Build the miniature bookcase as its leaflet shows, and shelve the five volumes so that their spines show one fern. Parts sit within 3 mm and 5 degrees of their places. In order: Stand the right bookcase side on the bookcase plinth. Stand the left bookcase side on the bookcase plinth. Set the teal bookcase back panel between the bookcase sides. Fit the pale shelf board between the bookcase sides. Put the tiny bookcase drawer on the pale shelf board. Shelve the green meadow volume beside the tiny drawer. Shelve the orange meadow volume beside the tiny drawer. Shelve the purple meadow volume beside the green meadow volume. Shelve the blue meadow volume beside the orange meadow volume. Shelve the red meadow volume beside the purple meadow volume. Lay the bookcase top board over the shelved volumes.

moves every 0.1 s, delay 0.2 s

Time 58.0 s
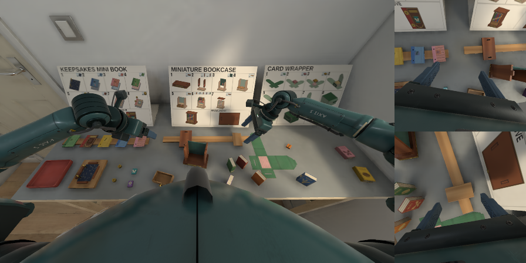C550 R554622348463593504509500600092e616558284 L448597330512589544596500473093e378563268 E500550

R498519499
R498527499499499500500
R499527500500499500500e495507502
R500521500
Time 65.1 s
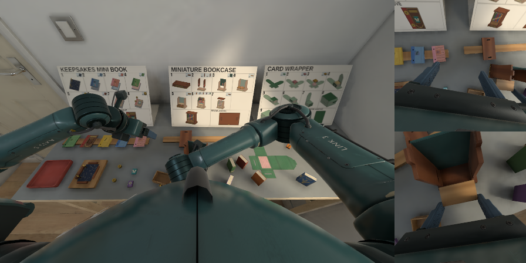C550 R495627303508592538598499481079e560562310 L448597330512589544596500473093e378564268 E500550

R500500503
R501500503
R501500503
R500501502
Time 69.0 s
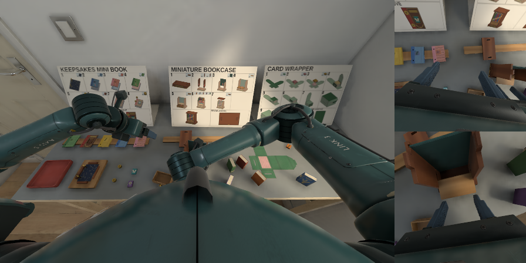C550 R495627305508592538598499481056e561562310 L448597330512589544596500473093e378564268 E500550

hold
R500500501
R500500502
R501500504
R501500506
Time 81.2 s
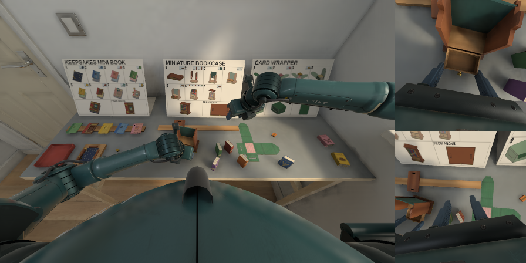C550 R537598351487589543596500529044e611538293 L484628326508591541598500479073e409591280 E500550

L501501503
L501500504
L501500504
L501500504
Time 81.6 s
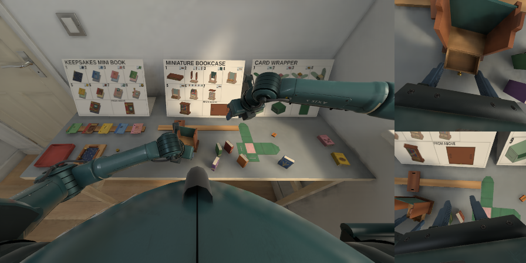C549 R537598351487589543596500529044e611538293 L485628327509591541598500479073e409591281 E500550

hold
hold
hold
hold
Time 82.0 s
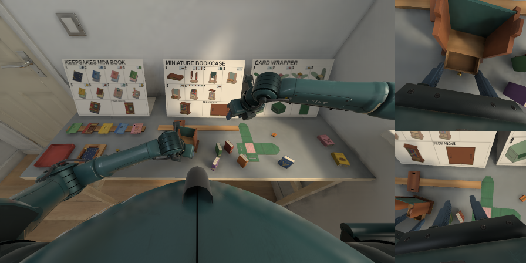C549 R537598351487589543596500529044e611538293 L485628328509591541598500479073e410591281 E500550

hold
L500501500
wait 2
L501501502
L501500506
L502500510
L502500512
L502500511
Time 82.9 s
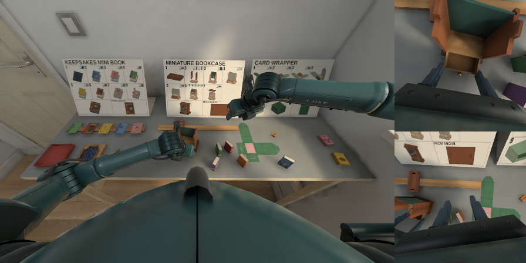C549 R537598351487589543596500529044e611538293 L485628329509591541598500479073e410590282 E500550

L502500508
L501500505
hold
L500500500
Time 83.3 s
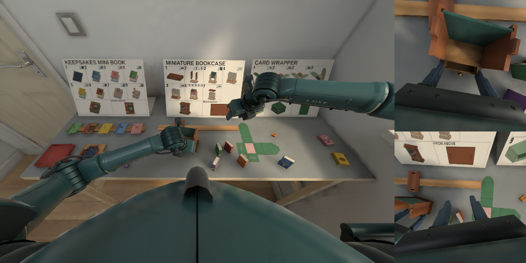C549 R537598351487589543596500529044e611538293 L486628334509591541598500479073e412590283 E500550

hold
L500500500500500501514
L500500500500500501509
hold
hold
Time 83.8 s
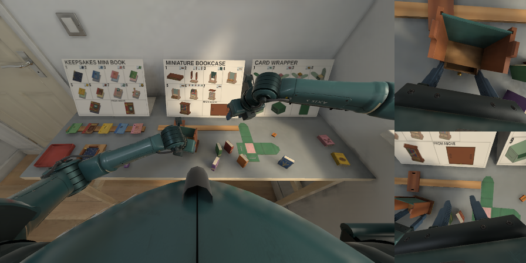C549 R537598351487589543596500529044e611538293 L486628334508591541598501479075e412590284 E500550

L500500499
L499500496
L498500492500500499500
L498500490
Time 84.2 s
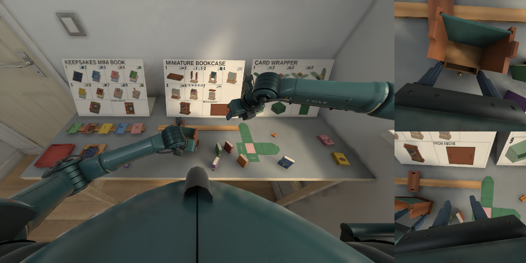C550 R537598351487589543596500529044e611538293 L486628334508591541598501479082e413590284 E500550

L499500491
L499501494
hold
L500500500
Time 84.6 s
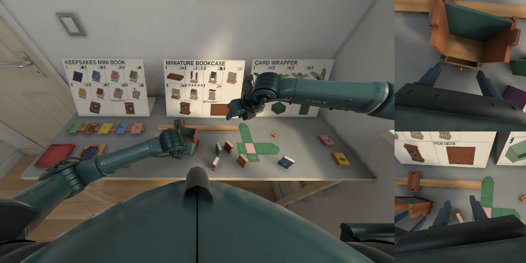C549 R537598351487589543596500529044e611538293 L486628331509591541598500479082e411590282 E500550

L500500500500500500462
hold
L500500500
hold
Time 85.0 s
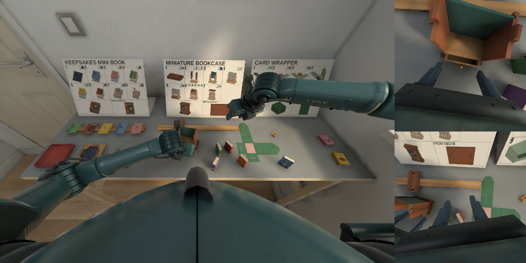C550 R537598351487589543596500529044e611538293 L486628330509591541598500479077e411590282 E500550

hold
hold
hold
L501500502
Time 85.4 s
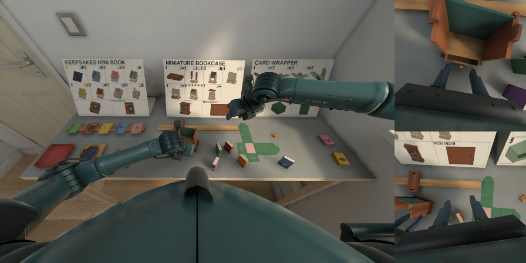C550 R537598351487589543596500529044e611538293 L486628330509591541598500479044e411590282 E500550

L501500503
L501500505
L501500507
L502500508
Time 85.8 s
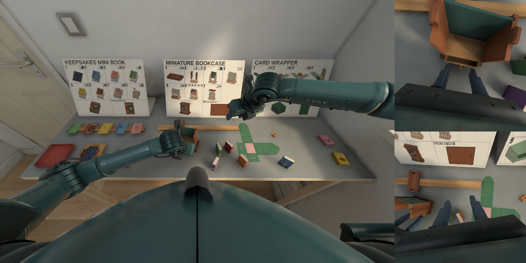C550 R537598351487589543596500529044e611538293 L486629331509591541598500479044e411590282 E500550

L502500507
L501500506
L501500504
hold
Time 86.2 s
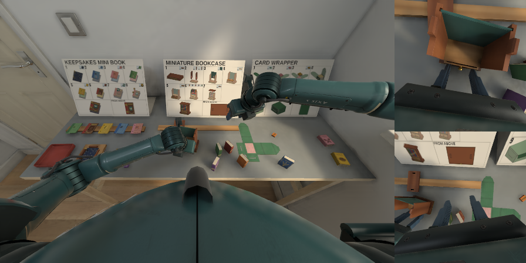C550 R537598351487589543596500529044e611538293 L487629334509591541598500479044e412590283 E500550

L500499500
L499499496
L498498493
L498499494
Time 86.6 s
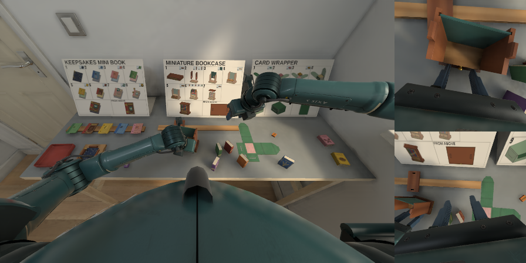C550 R537598351487589543596500529044e611538293 L487628334509591541598500479044e413590284 E500550

hold
L500500499
hold
R500501499500500500478
R498504495499500500500 L499497496e498498502
R494509488497501499500 L497493491e495497501
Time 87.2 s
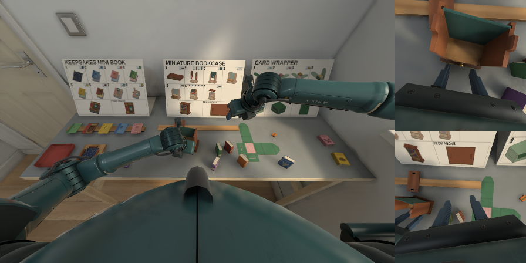C550 R537598351487589543596500529044e611538293 L486628332509591541598500479044e412590283 E500550

R489517479494502498500 L489484484
R486523472492502498500 L480476480
R484527468491502498500e488508510 L470469482
R484527468491502498500e486507511 L465468489
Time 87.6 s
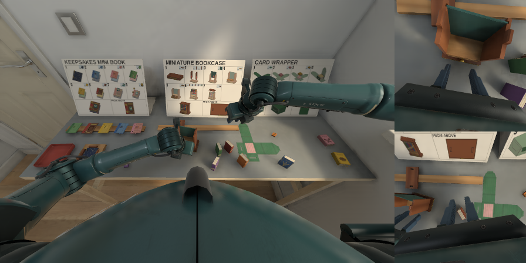C550 R535601346489591540596500528022e609539294 L484624329509591541598500479044e409589283 E500550

R484527468491502497500 L462470504500501500500
R485525470491503497500 L462474519500502500500
R488520476493502498500 L464477531501502500500
R492514484495501499500 L465480536501502500500
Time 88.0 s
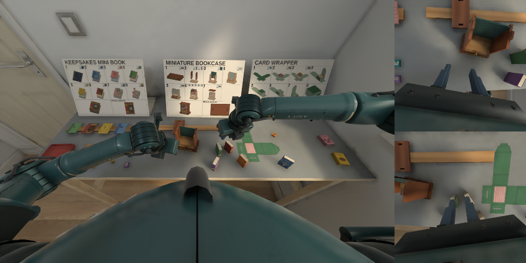C549 R529612333493596528597500525022e604543299 L471612324509590542598500478044e396582279 E500550

R496507492 L466483537
L464484536501502500500
L461486532
L459488527501502500500
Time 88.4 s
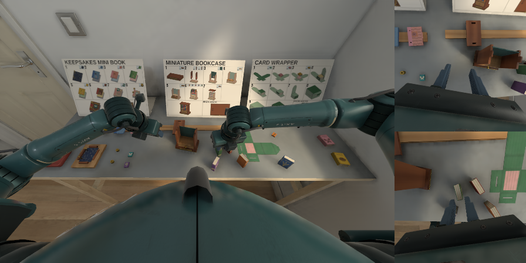C549 R525618325496598521597499523022e600546301 L456603338510590542597500475044e388572277 E500550

L466492519
L476495512501501500500
L488498505
hold
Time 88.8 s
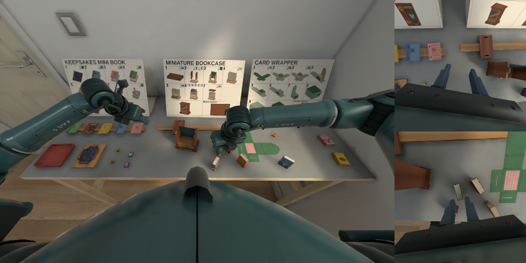C549 R525618325496598521597499523022e600546301 L441598349512590543596500472044e382566273 E500550

hold
hold
R501505499499499500500
R501511499499498500500
R501518499
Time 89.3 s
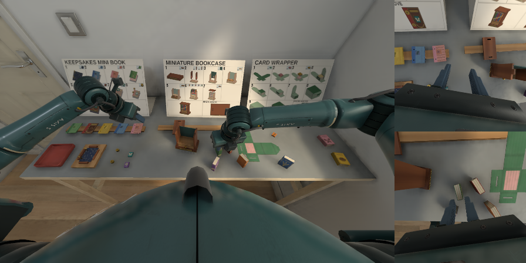C550 R525618325496598521597499523022e600546301 L437598350512589544596500472044e381565272 E500550

R500520500
R500520500
R500517500
R500512500
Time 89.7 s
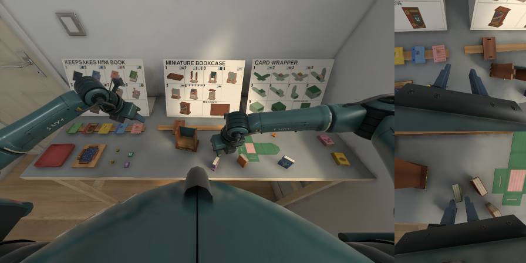C550 R525625325495598520597500525022e599550301 L437598350512589543596500472044e381565272 E500550

R500507500
R500503500
hold
hold
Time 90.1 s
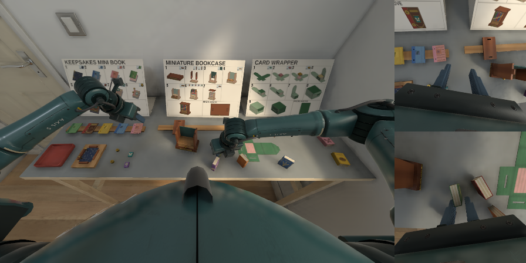C550 R525630325495598520597500525022e599552301 L437598350512589543596500472044e381565272 E500550

R500500500500500500487
hold
hold
hold
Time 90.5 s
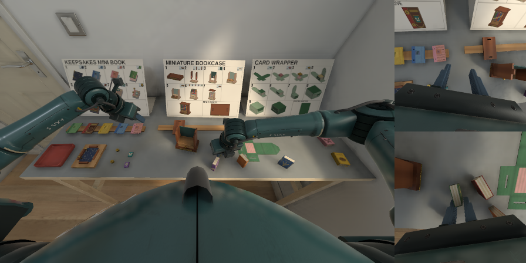C550 R525630325495598520597500525014e599553301 L438598350512589543596500472044e381565272 E500550

R500496500
R500488500500500500495
R500479500e503487501
R499471500e505482501
R499474500e503484501
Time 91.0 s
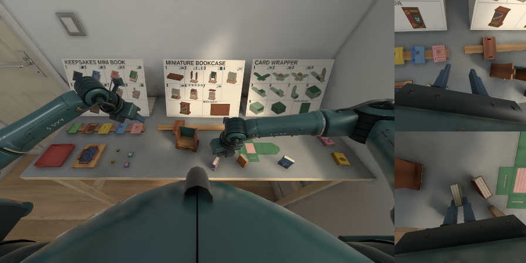C550 R525628325495598520597500525014e599552301 L438598350512589543596500472044e381565272 E500550

R500486500500500500500
hold
hold
hold
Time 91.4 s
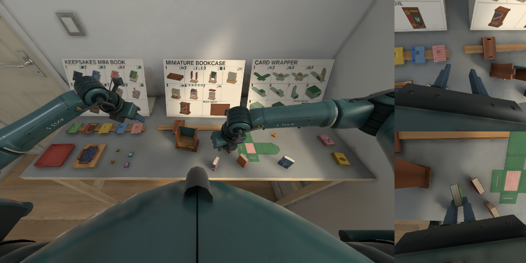C549 R525619325495598520597500525014e600546301 L438597350512589544596500472044e381565272 E500550

R492495499500502500500
R483489497500505500500
R469482494500509500500
R458479489500512500500
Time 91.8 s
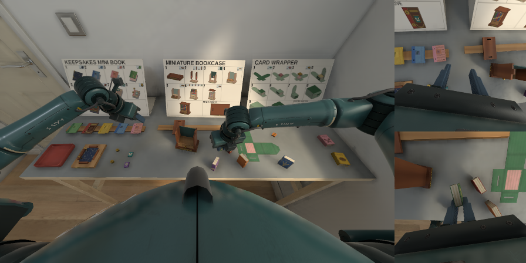C549 R523618325495598520597500523014e599546301 L437598350512589543596501472044e381565272 E500550

R451481482500515500500
R450487476500516500500
R451495472500516500500e444502515
R451501476500516500500e442506510
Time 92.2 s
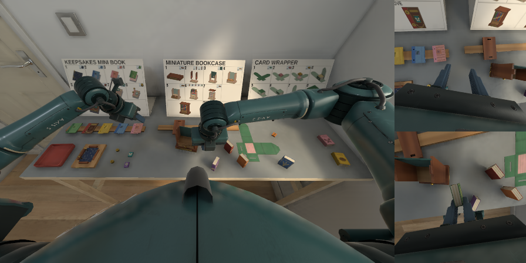C550 R506610319500598521600500504014e584545309 L438598350512589543596501472044e381565272 E500550

R453507495501513500500
R456513516500510501500
R464518529500506501500
R473518532500504501500
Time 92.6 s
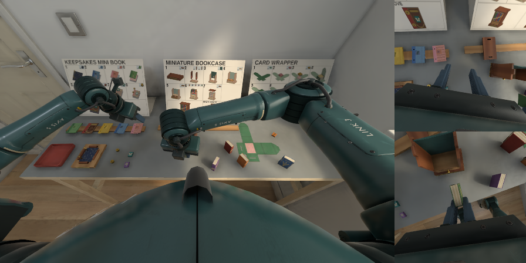C549 R487611313504598521599499484014e561548313 L438597350512589544596501472044e381565272 E500550

R487515525
R497510515
R502505507
R502502503
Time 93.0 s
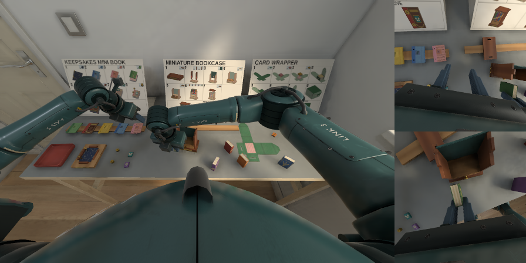C550 R477618324505598520598499479014e549552312 L438598350512589543596500472044e381565272 E500550

hold
hold
R500500502
R500500504
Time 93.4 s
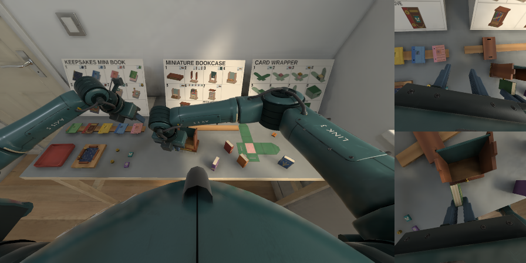C550 R477618325504598521598500479014e549552312 L438598350512589543596500472044e381565272 E500550

R501500506
R502500508
R502500510
R502500511
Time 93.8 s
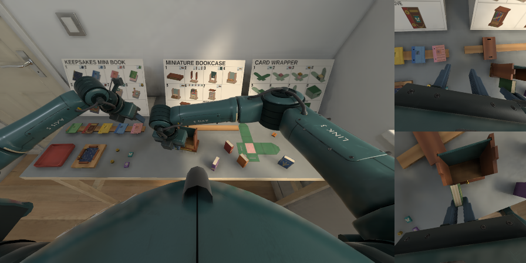C550 R477618327504598521598500479014e549552312 L438598350512589543596500472044e381565272 E500550

R502500512
R501500511
R501500509
R500500506
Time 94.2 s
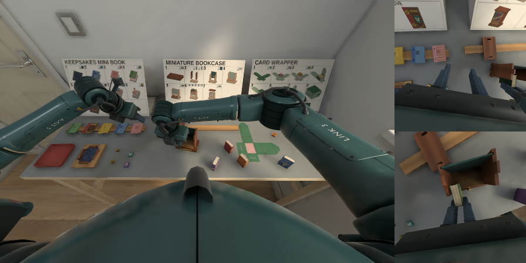C550 R478619331505598520598500479014e550552312 L437598350512589543596500472044e381565272 E500550

hold
hold
hold
R500501501
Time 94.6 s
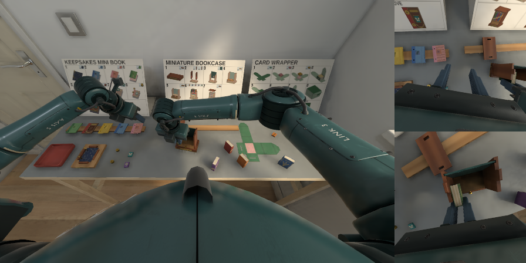C550 R478619333504598521598500479014e550552312 L437598350512589543596500472044e381565272 E500550

R500502502
R500503501
R500503500
hold
R500501500500500500514
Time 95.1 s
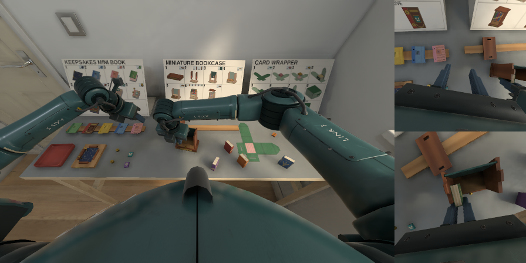C550 R478619334504598521598500479014e549552312 L437598350512589543596500472044e381565272 E500550

R500501500500500500509
hold
hold
hold
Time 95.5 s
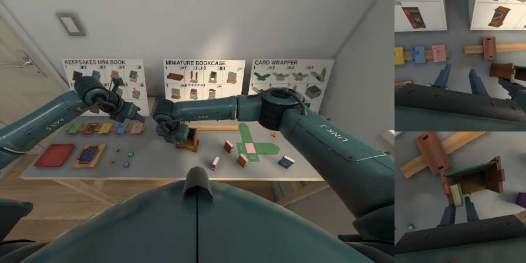C550 R478620334505598521598500479023e549552312 L438598350512589543596500472044e381565272 E500550

R499500496
R498500493
R494502493
R490503496
R491503502
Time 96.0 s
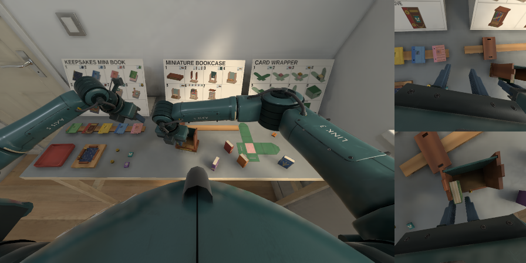C549 R478620332504598521598500479023e549553312 L438598350512589543596500472044e381565272 E500550

R495502506
R500501509
R501500509
R501500507
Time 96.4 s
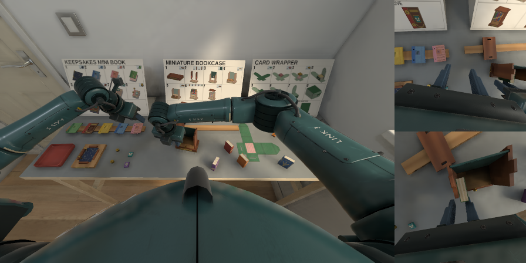C550 R475621333505598521598500479023e546553311 L438598350512589543596500472044e381565272 E500550

R501500505
hold
hold
R499499496
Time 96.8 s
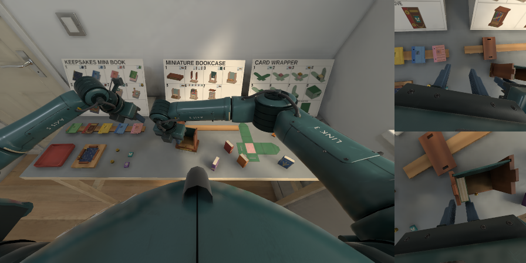C549 R475621336505598521598500479023e546553311 L438598350512589543596500472044e381565272 E500550

R498498492
hold
hold
R500500500
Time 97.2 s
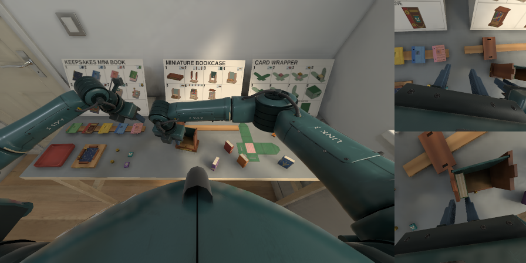C549 R475621334504598521598500479023e546553311 L438598350512589543596500472044e381565272 E500550

hold
R500499498
R499497495
R500492491500499501511
R509481487498496504500
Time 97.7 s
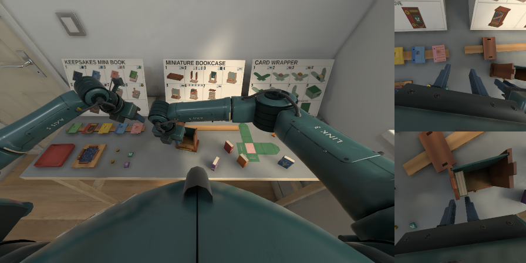C550 R475620333504598521598500479023e546553311 L437598350512589543596500472044e381565272 E500550

R521470485495493507500
R531464486494490509500
R537463487494488510500
R542467487495487510500
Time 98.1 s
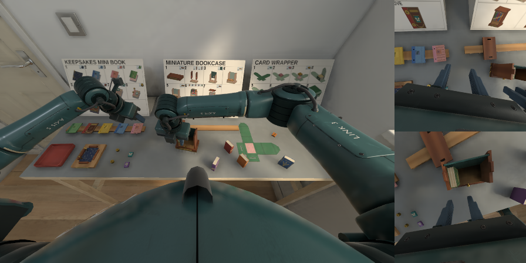C550 R480611328496599517599506486034e554550313 L438598350512589543596500472044e381565272 E500550

R546472487498487509500
R549480487501487508500
R552487487503487507500
R553493488506487506500e565496464
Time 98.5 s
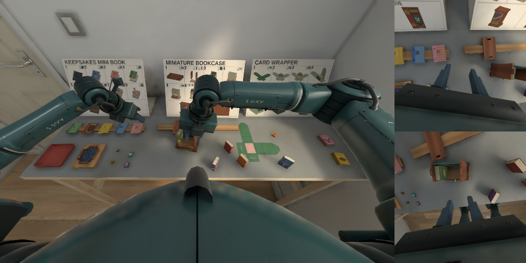C550 R498598323480598510598519503034e580546310 L437598350512589543596500472044e381565272 E500550

R555499488508487504500
R554506488509487501500
R553515489509487499500
R549525491510487495500
